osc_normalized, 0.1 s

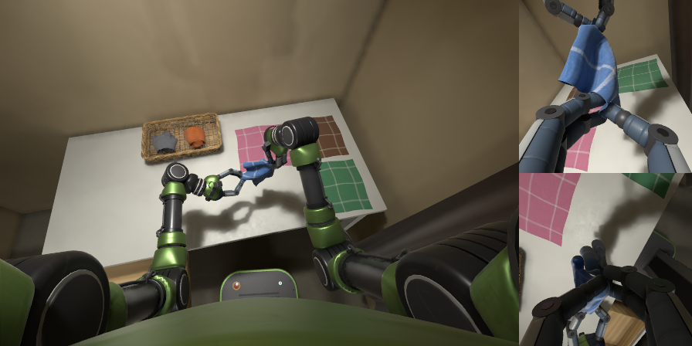R 504 -69 1125, -3 6 -100, -82 -57 -1, 0, tips 0 -6 142, 12 7 145, -12 6 145. L 479 42 1051, 39 -88 -27, -86 -24 -45, 0, tips 0 5 142, 12 -7 145, -12 -5 144. Base. Head -3 62. Camera 98 -3 1814, 47 -2 -88, -5 -100 0

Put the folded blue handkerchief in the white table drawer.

[0.001, -0.005, -0.012, -0.009, -0.011, 0.023, 1.00, 0.000, 0.000, 0.000, 0.000, 0.000, 0.000, 0.000, 0.000, 0.000, 0.002, 0.013, 0.047, 0.082, -0.046, 0.025, 1.00, 0.000, 0.000, 0.000, 0.000, 0.000, 0.000, 0.000, 0.000, 0.000, 0.000, 0.000, 0.000, 0.000, 0.000]
